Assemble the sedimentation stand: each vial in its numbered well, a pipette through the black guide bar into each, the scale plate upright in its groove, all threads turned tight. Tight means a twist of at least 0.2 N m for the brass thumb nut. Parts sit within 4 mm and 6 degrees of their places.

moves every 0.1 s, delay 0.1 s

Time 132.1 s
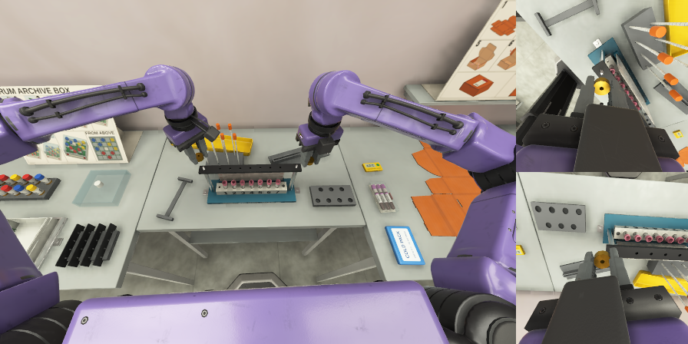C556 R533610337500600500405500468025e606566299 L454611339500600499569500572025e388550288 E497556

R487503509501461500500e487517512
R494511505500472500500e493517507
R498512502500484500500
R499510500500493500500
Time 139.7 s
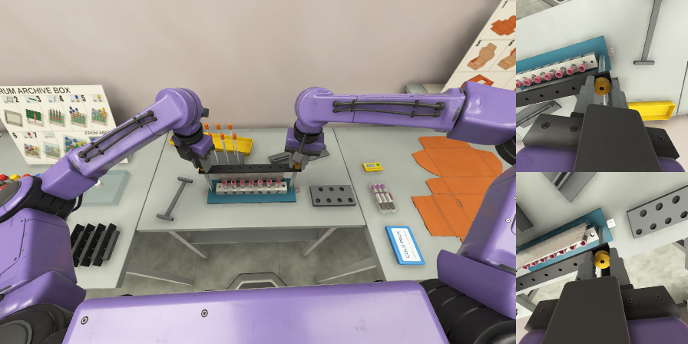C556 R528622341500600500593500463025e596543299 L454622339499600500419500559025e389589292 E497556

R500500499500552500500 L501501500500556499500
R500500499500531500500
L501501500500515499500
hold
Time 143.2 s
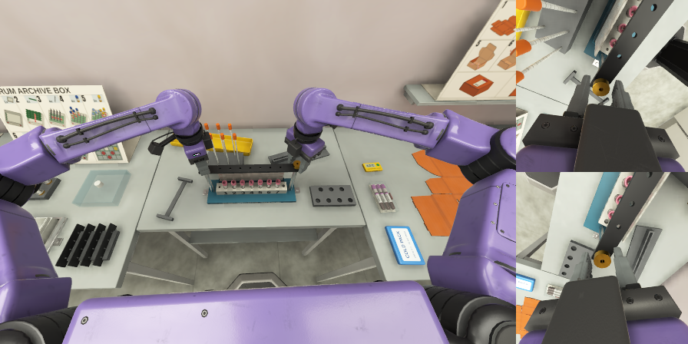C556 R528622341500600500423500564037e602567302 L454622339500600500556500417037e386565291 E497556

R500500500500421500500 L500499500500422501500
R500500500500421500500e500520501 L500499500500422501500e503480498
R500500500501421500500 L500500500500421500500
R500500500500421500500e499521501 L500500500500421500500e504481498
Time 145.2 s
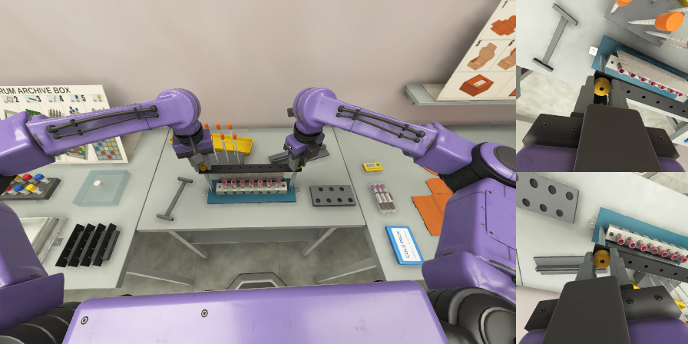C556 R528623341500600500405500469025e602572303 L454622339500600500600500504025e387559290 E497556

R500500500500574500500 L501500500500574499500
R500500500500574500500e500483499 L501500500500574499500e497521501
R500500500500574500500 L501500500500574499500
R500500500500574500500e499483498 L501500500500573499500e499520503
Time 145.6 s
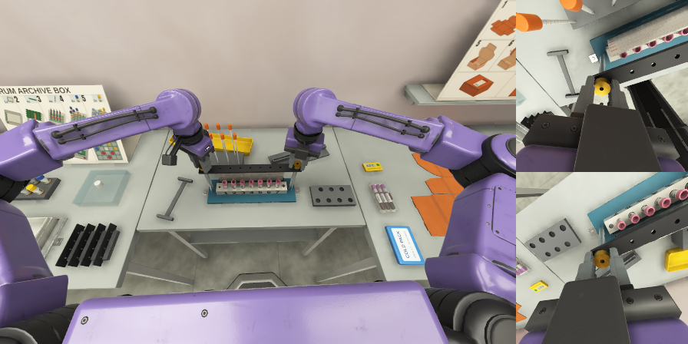C556 R528623341500600500411500545025e602567302 L454622339500600500574500433025e386565291 E497556

R500500500500574500500 L501500500500573500500
R500500500500574500500e498483498 L501500500499573500500e499519503
R500500500500574500500 L501500500499574500500
R500500500500575500500e497482498 L501500500499574499500e501520502
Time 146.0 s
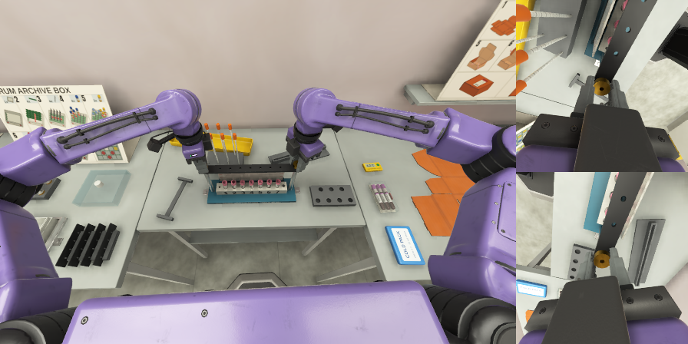C556 R528623341500600500469500595025e602561302 L454622339500600500506500400025e386570291 E497556

R500500500500575500500 L501500500499574499500
R500500500500575500500e497482497 L501500500499573499500e502520500
R500500500500574500500 L501500500500573499500
R500500500500574500500e496482497 L501500500500574500500e502520501
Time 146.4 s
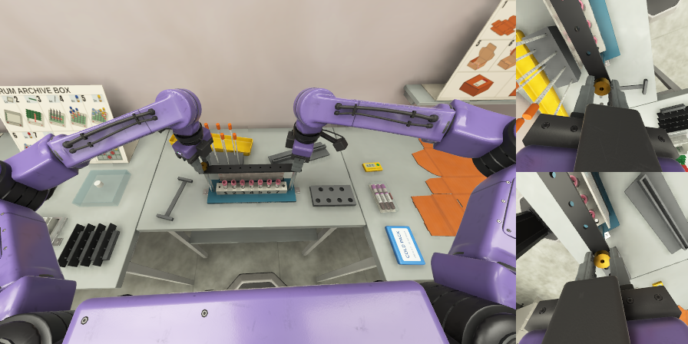C556 R528623341500600500546500589025e600555301 L454622339500600500434500425025e386576291 E497556

R500500500500574500500 L501500500500574500500
R500500500500574500500e494480496 L501500500500574500500e504521501
R500500500500574500500 L501500500500574499500
R500500500500574500500e493479496 L501500500499574499500e505522501
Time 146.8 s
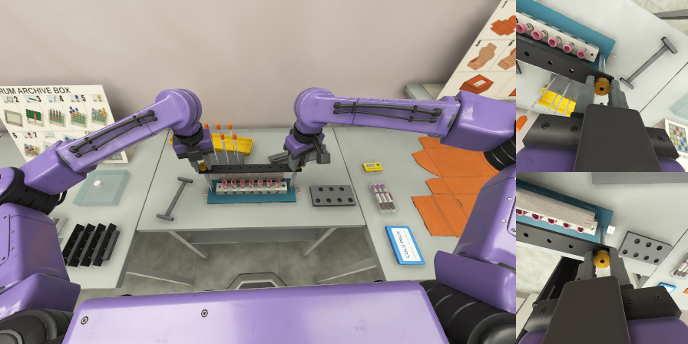C556 R528623341500600500595500531025e598549300 L454622339500600500400500493025e387582292 E497556

R500500500501574500500 L501500500499574499500
R500500500500574500500e491479495 L501500500499573500500e506522500
R500500500500574500500 L501500500500573499500
R500500500500575500500e488477494 L501500500500573499500e507523500
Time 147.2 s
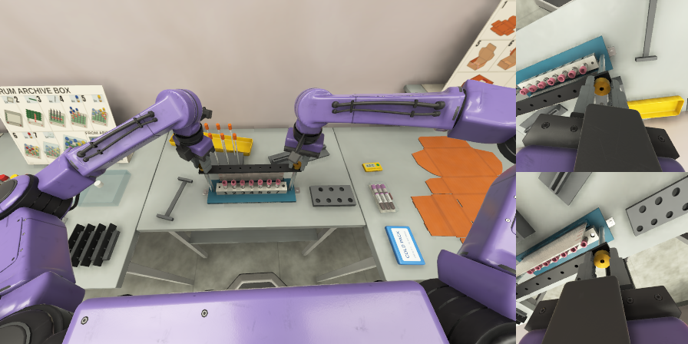C556 R528623341500600500589500455025e595542299 L454622339499600500424500565025e388588292 E497556

R500500500500575500500 L501500500500574499500
R500500499500571500500e480469491 L501500500500570499500e509523499
R500500500500552500500 L501500500500552499500
R500500500501531500500 L501500500499531499500
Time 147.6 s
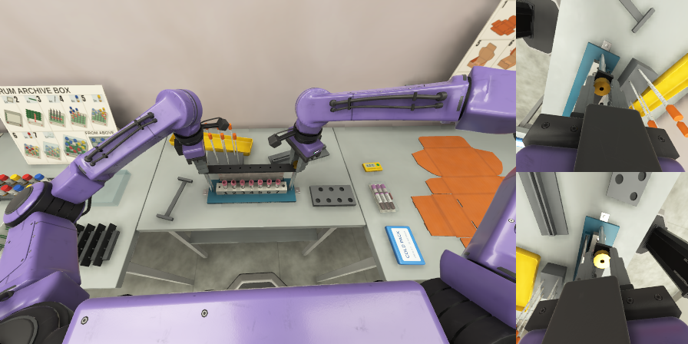C556 R528623341500600500532500405025e590534296 L454622339499600500490500600025e391594292 E497556

hold
hold
hold
R500500500500500500500 L501500500500500500500
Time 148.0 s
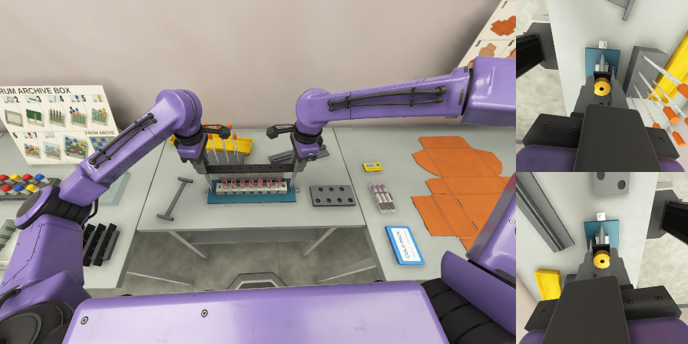C556 R528623341500600500514500401025e589532296 L454622339500600500509500600025e391596292 E497556

hold
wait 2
R500500500500487500511 L501500500500487500512
R500500500500473500500 L501500500500473500500
R500500500500453500500e512515504 L500500500500453500500e494486500
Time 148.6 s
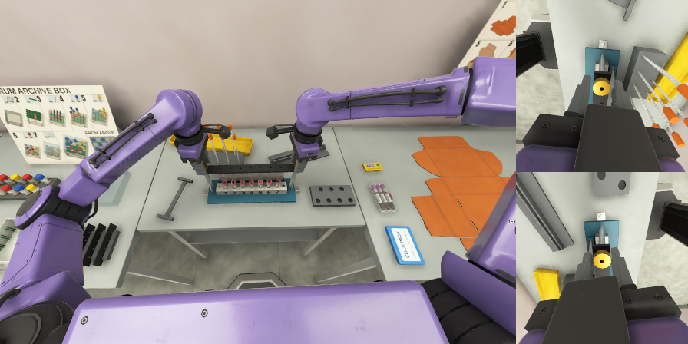C556 R528623341500600500524500403036e589533296 L454622339500600500499500600037e391595292 E497556

R500500500500439500500 L500500500500438500500
R500500500500429500500e518526506 L499500500500428500500e493480499
R500500500500424500500 L500499500500424500500
R501500500500422500500e516528506 L500500500500422500500e494478499
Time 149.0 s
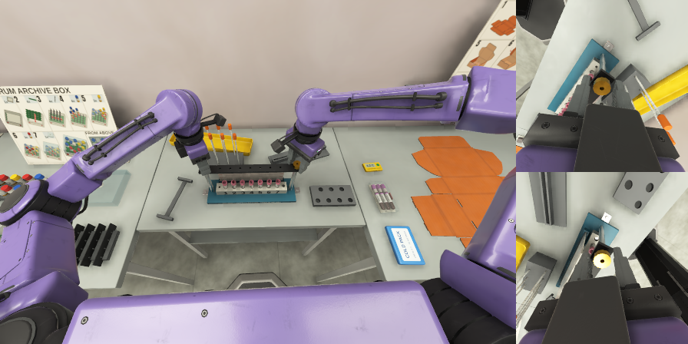C556 R527623341500600500580500440036e594539298 L454622339500600500436500577037e389589292 E497556

R501500500500421500500 L500499500500422500500
R501500500500422500500e513526505 L500500500500421500500e495479499
R500499500501422500500 L500499500500421500500
R500500500501422500500e510525504 L499500499500421501500e497481499
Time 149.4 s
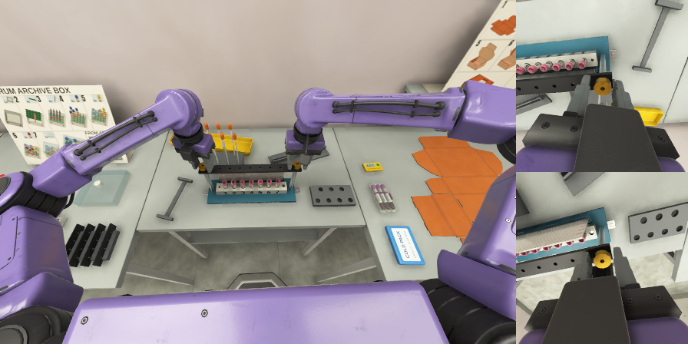C556 R528623341500600500598500519036e598547300 L454622339500600500400500504037e387582292 E497556

R500500500500421500500 L499500500500422501500
R500500500500421500500e507524504 L500500499500422500500e498482499
R500500500500421500500 L500500500500422500500
R500500500500422500500e506522503 L500500500500421500500e499481499
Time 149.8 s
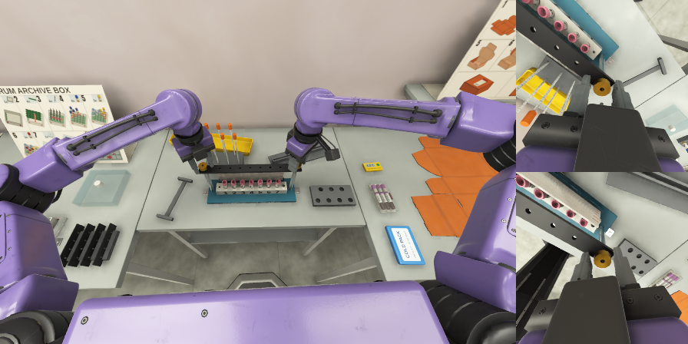C556 R528623341500600500552500585036e600554301 L454622339500600500429500429037e386575291 E497556

R500500500500421499500 L500499500500421500500
R500500500501421499500e504522503 L500499500500421500500e500482500
R500500500500421500500 L500499500500421500500
R500500500500422500500 L499500500500421500500e501483499
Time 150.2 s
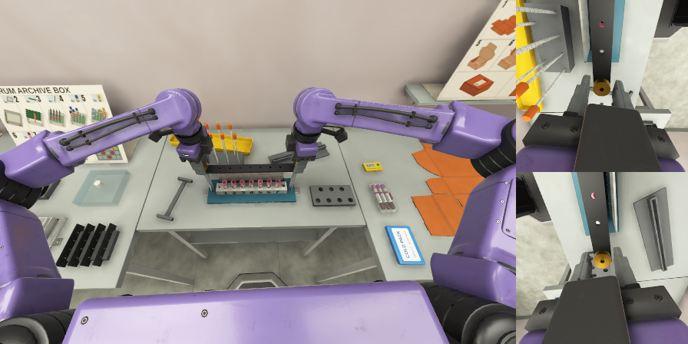C556 R528623341500600500472500596036e601560302 L454622339500600500505500400037e386569291 E497556

R500500500500422500500 L500500500500421500500
R500500500500422500500e503521502 L500500500500422500500e501482498
R500500500500421500500 L500500500500422500500
R500500500500421500500 L500500500500422500500e503482499
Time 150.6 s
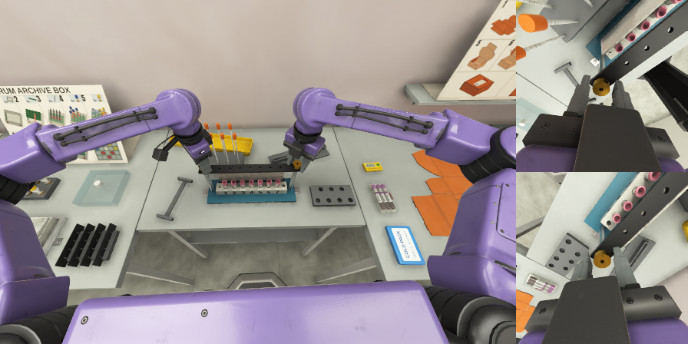C556 R527623341500600500410500544036e602566302 L454622339500600500577500437037e386564291 E497556

R501500500500421500500 L500500500500421500500
R501500499500421500500e501521501 L500500500500421500500e503482498
R500500499500425500500 L500499500500425500500
R500500499500445500500 L500499499500444500500
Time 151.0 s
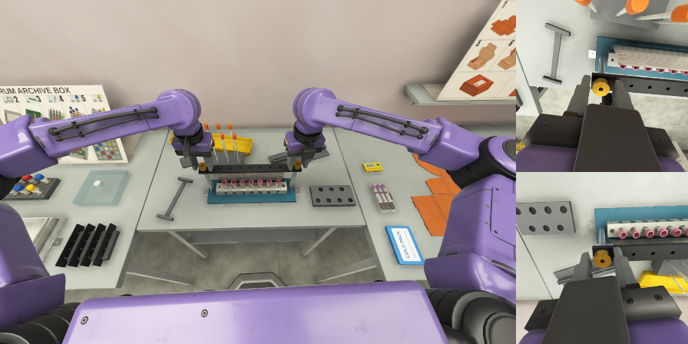C556 R528623341500600500407500463036e602572303 L454622339500600500599500514037e387558290 E497556

R500500500500467500500
hold
L499500500
hold
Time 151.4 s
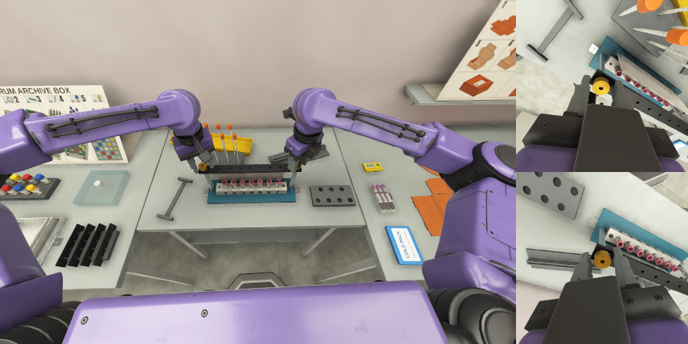C556 R528623341500600500421500438036e602574303 L454622339500600500591500542037e388555290 E497556

hold
R500500500500512500481 L500500500500512500480e499507501
R500500500500526500500 L500500500499525500500
R500500500500544500500e501490499 L500500500499543500500
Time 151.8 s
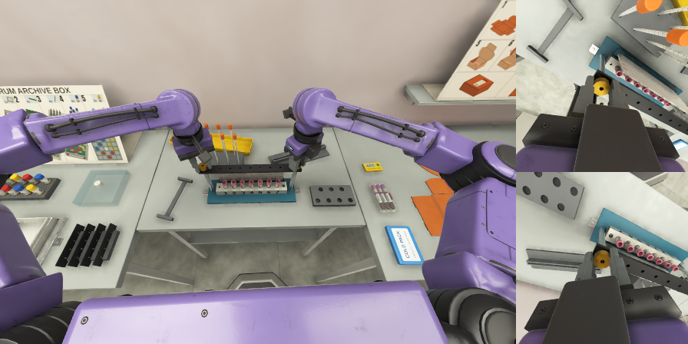C556 R528623341500600500416500445026e602573303 L454622339500600500594500534025e387556290 E497556

R500500500500558500500 L501500500500557500500
R500500500500567500500e501486499 L501500500500567500500e496519502
R500500500500572500500 L501500500500572500500
R500500500501573500500 L501500500500573499500
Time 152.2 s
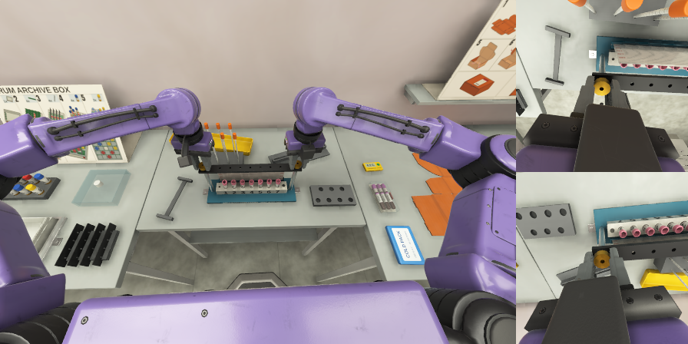C556 R528623341500600500400500507026e602569303 L454622339500600500596500471025e387561290 E497556

R500500500500574500500e499483498 L501500500500573499500e497519502
R500500500500574500500 L501500500500574499500
R500500500500574500500e499484498 L501500500499574499500e499521502
R500500500500574500500 L501500500499574500500
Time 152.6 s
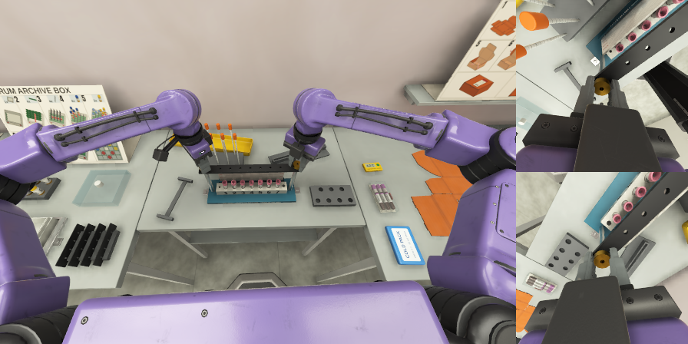C556 R528623341500600500434500575026e602563302 L454622339500600500547500412025e386566291 E497556

R500500500500574500500e498483498 L501500500499573500500e500520502
R500500500500574500500 L501500500500574499500
R501500500500574500500e497481497 L501500500500574499500
R501500500500574500500 L501500500499574499500
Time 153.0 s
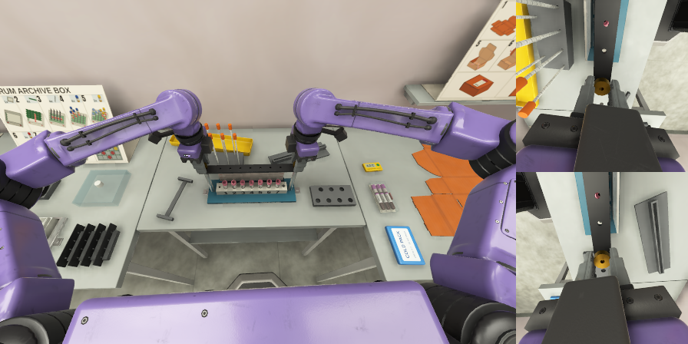C556 R528623341500600500506500600026e601558302 L454622339500600500472500404025e386572291 E497556

R501500500500573500500e496482497 L501500500499573499500e501519501
R501500500500573500500 L501500500500573500500
R501500499500574500500e494482497 L501500500500574500500e502521501
R500500499500574500500 L501500500500574500500
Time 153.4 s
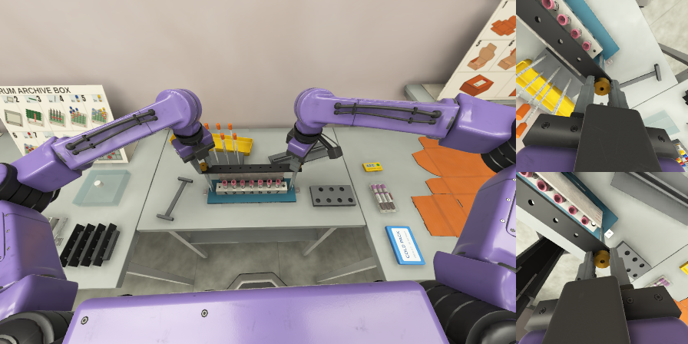C556 R528623341500600500575500567026e599551301 L454622339500600500413500452025e386577292 E497556

R500500499500574500500e493480496 L501500500500574499500e503522501
R500500499500574500500 L501500500500574499500
R500500499500574500500e491478496 L501500500500574499500e504522501
R500500499500574500500 L501500500500574499500
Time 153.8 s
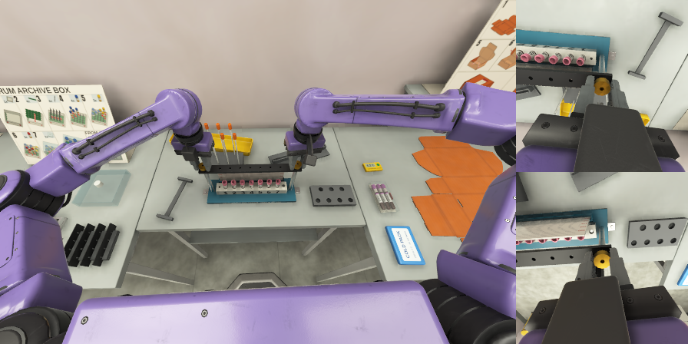C556 R528623341500600500600500494026e597545299 L454622339500600500404500528025e387583292 E497556

R500500499500574500500e488477495 L501500500500574499500e506523500
R500500499500574500500 L501500500500574499500
R500500499500574500500e485477494 L501500500499574499500e508524500
R500500499500573500500 L501500500499573499500
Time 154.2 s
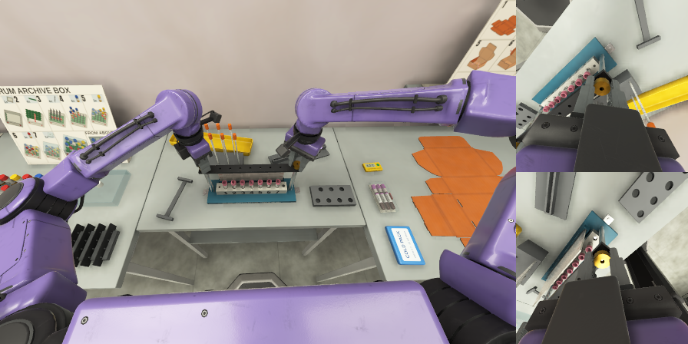C556 R528623341500600500567500426025e593537297 L454622339500600500451500587025e389590292 E497556

R500500499500570500500e476469491 L501500500499570499500
R500500499500552500500 L501500500500552499500
R500500500500531500500 L501500500500531499500
hold
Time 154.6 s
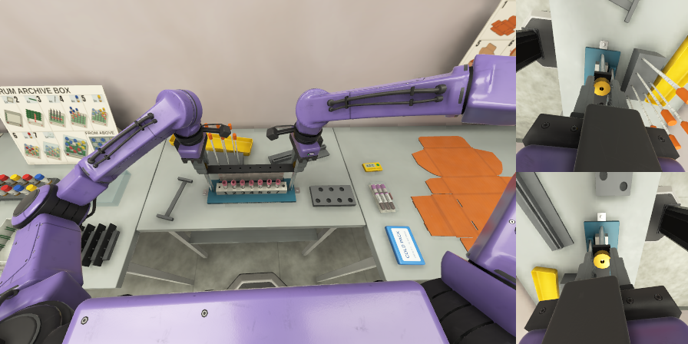C556 R528623341500600500512500401025e587530295 L454623339500600500510500599025e391595292 E497556

hold
hold
hold
R500500500500487500511e495495498 L501500500500487500512
R500500500500473500500 L501500500500473500500
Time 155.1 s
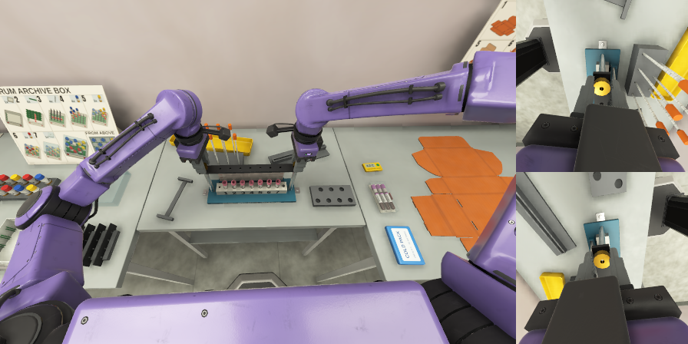C556 R528623341500600500508500400025e586529295 L454623339500600500514500599025e391596292 E497556

R500500500500453500500 L501500500500453500500e494488500
R500500500500439500500 L500500500500439500500
R500500500500429500500e521525508 L499500500500429500500e492480500
R500500500500424500500 L500500500500424501500
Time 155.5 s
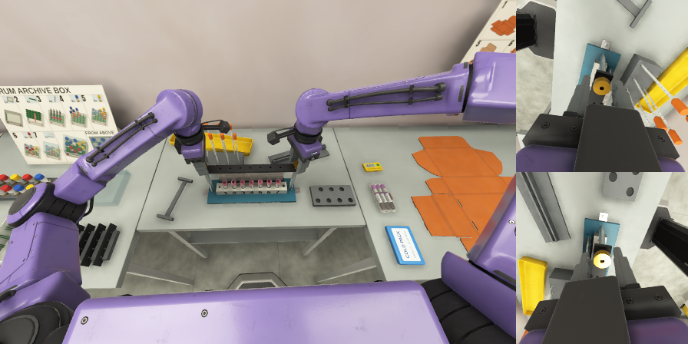C556 R528623341500600500553500415036e589532296 L454622339500600500467500594037e389590292 E497556

R500500500500422500500e520528508 L500500500500422500500e493478500
R501500500500422500500 L500500500500421501500
R501500500500422500500e517528506 L499500500501421500500e495480499
R500500500500422500500 L500499500500421500500
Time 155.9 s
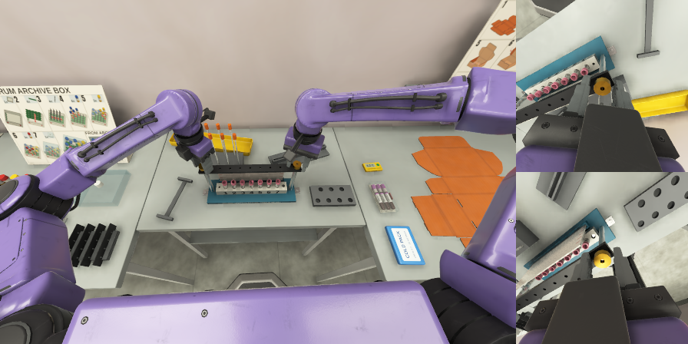C556 R528623341500600500598500481036e594540298 L454623339500600499408500540037e387583292 E497556

R500500500500421500500e513526506 L499499500500422500500e496481499
R500500500500421500500 L500499500500422500500
R500500500500421500500e510525505 L500500500500422501500e498482499
R500500500500422500500 L500500500500421501500
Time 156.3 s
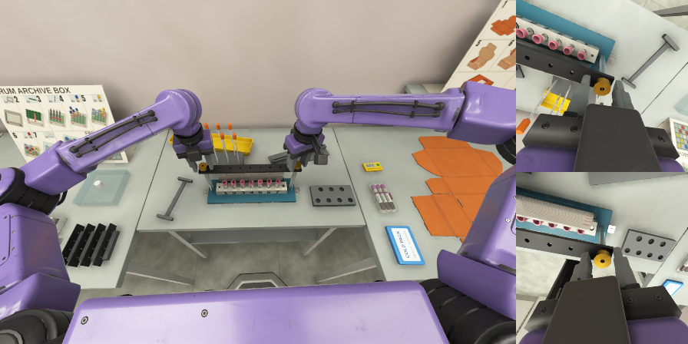C556 R528623341500600500580500560036e598548300 L454623339500600500409500459037e386577292 E497556

R500500500501422500500e509524503 L500500500500421501500e499482500
R500500500501422500500 L500499500500421500500
R500500500500421500500e506523503 L500500500500421500500e498482499
R500500500500421500500 L500500499500421500500
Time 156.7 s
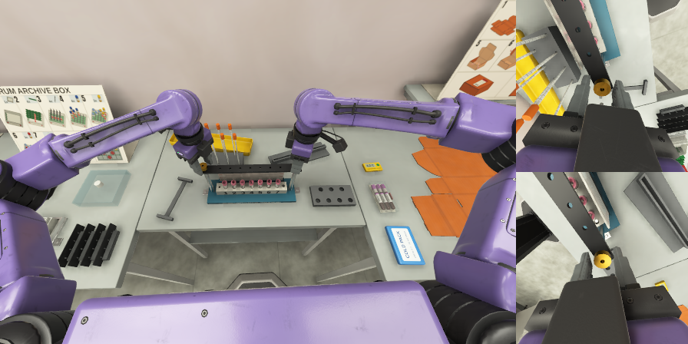C556 R528623341500600500510500600036e600555301 L454622339500600500469500405037e386571291 E497556

R500500500500421500500e505522503 L500500499500421500500e500483498
R500500500500421500500 L500500500500421500500
R501500500500422500500e504521502 L500499500500422500500e502483499
R500500500501422500500 L500499500500422501500
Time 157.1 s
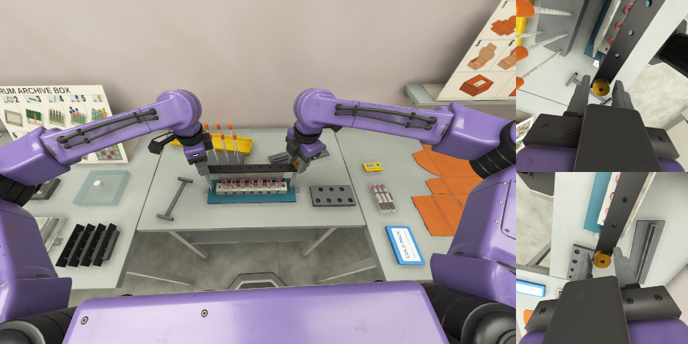C556 R528623341500600500432500574036e601561302 L454623339500600500550500413037e386566291 E497556

R500500500501422500500 L499499500500422501500e502481498
R500500500501421500500 L499500500500421500500
R500500499500421500500e501520502 L500500500500421500500e503482498
R500500500500425500500 L500500500500425500500
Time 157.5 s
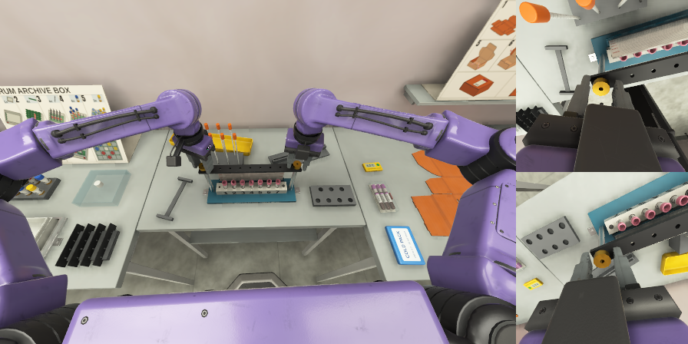C556 R528623341500600500400500500036e602567302 L454622339500600500598500478037e387559290 E497556

R500500500500444500500 L500500500500444500500
hold
hold
hold
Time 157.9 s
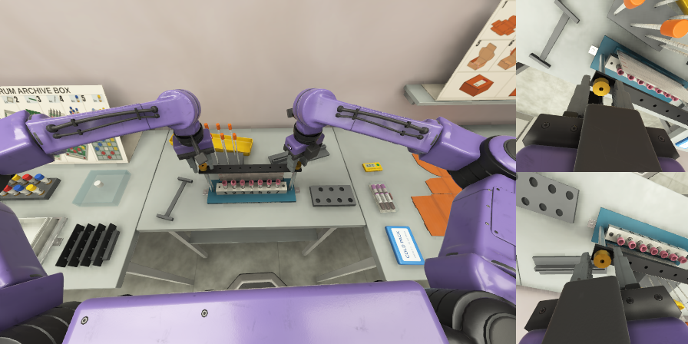C556 R528623341500600500416500445036e602570303 L454623339500600500594500535037e387556290 E497556

hold
hold
R500500499500512500481 L500499500500512500480e499506501
R500500499500525500500 L500499500500525500500
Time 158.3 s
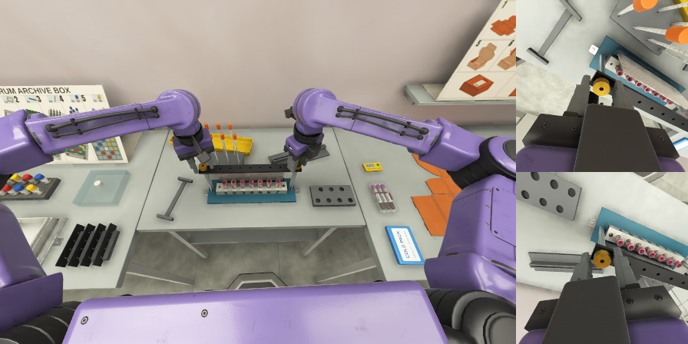C556 R528623341500600500416500445032e602570303 L454623339500600500594500535033e387556290 E497556

R500500500500544500500e499492500 L500500500500543500500
R500500500500558500500 L501500500500557500500e497516502
R500500500500567500500 L501500500500566500500
R500500500500571500500 L501500500500570499500e496519501
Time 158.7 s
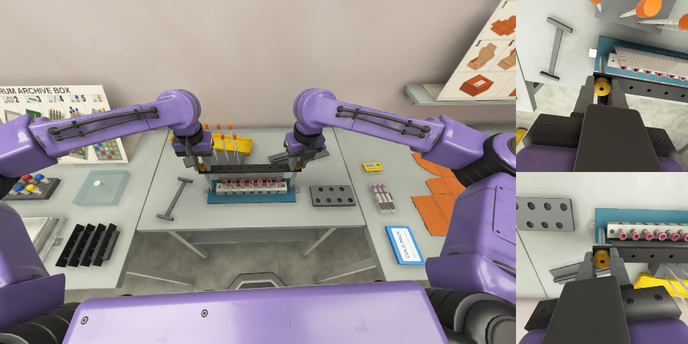C556 R528623341500600500401500485026e602568302 L454623339500600500600500493025e387559290 E497556

R500500500500573500500 L501500500500572499500
R500500500500574500500e498483498 L501500500500572499500e496519501
R500500500500574500500 L501500500500573499500
R500500500500574500500 L501500500500573499500e498520501
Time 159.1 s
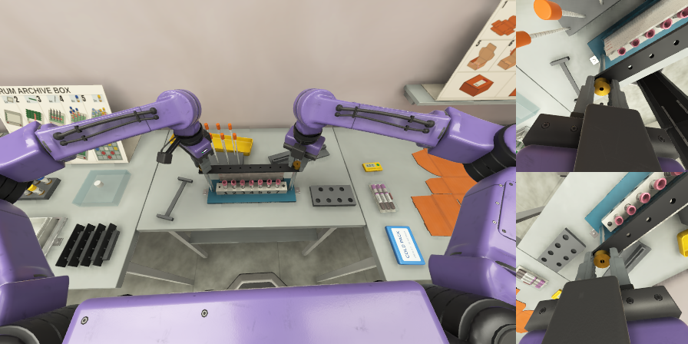C556 R528623341500600500425500566026e602561302 L454622339500600500561500420025e386565291 E497556

R500500500500573500500 L501500500499573500500
R500500500500574500500e498482497 L501500500499573500500e501520501
R500500500500574501500 L501500500499572500500
R500500500500574501500 L501500500499572499500e499519501
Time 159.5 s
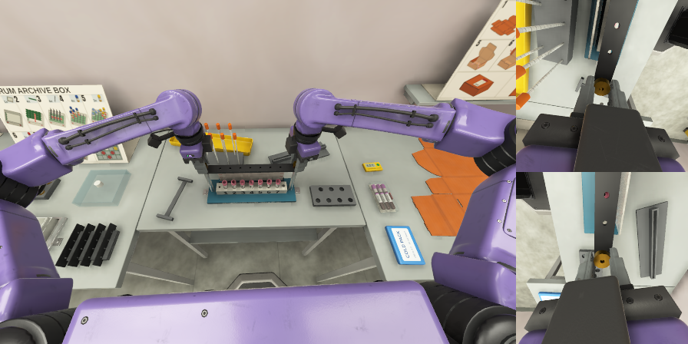C556 R528623341500600500493500600026e600555301 L454622339500600500488500401025e386571291 E497556

R500500500500574500500 L501500500499573499500
R500500500500574500500e494480497 L501500500499573499500e501520501
R500500500500574500500 L501500500500573499500
R500500500500574500500e493480496 L501500500500573499500e502520501
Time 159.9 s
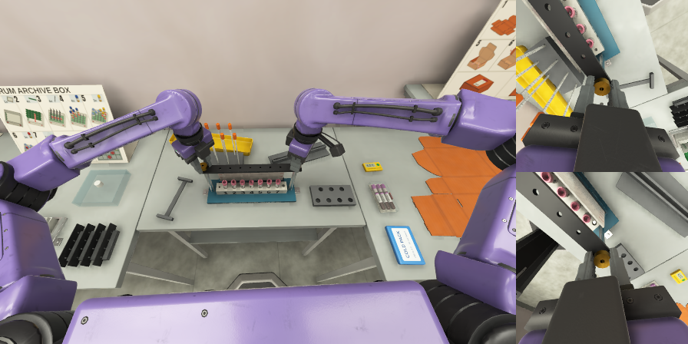C556 R528623341500600500558500581026e599550300 L454622339500600500429500430025e386575292 E497556

R500500500500574500500 L501500500500573499500
R500500500500574500500e490479495 L501500500500573499500e504521500
R500500500500573500500 L501500500500573499500
R500500500500573500500e488477494 L501500500500573499500e504522500
